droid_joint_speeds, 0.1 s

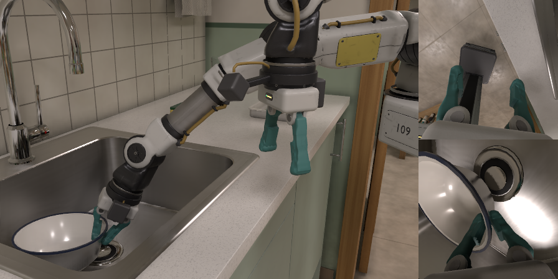R joints 6 87 -16 48 44 21 56, 664 -314 65, 48 -5 -88, -87 11 -48, 2. L joints -35 28 -6 99 3 54 28, 432 -37 310, 0 0 -100, 0 -100 0, 72. Torso joints 679. Camera 675 385 490, -30 -90 -32, -95 32 0

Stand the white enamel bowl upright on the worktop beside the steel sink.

[0.05, -0.55, 0.13, 0.63, 0.00, -0.07, -0.24, 0.99, 0.00, 0.00, 0.00, 0.00, 0.00, 0.00, 0.00, 0.00, 0.000]
